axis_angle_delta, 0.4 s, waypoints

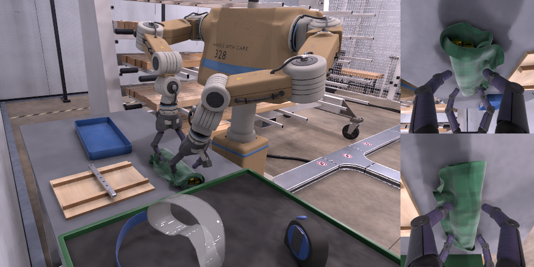R 376 -16 33, 1 8 -100, -98 20 0, 57, tips 0 -38 146, 0 36 147. L 397 84 33, -10 -46 -88, 98 -20 0, 60, tips 0 39 146, 0 -38 147. Base. Camera 904 653 459, -66 -66 -37, -72 69 5

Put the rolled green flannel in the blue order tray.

right position: -0.1 0.0 -1.5; rotation: 0.37 -0.92 -0.09 0.3; gripper: 4.8; thumb: 0.0 0.4 0.0; index: 0.0 -0.6 0.0
left position: -0.2 0.1 -1.4; rotation: 0.07 -0.91 0.40 0.3; gripper: 4.9; thumb: 0.0 -0.6 -0.1; index: 0.0 0.6 -0.1
base: 0.0 0.0 0.0
